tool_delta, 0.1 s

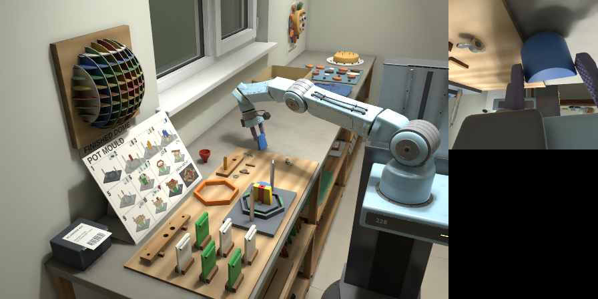R 122 719 1516, 27 92 -29, 53 11 84, 57. Base. Camera 784, -1 45 89, 100 2 0

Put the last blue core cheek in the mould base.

R488492482499501497490 B500500500
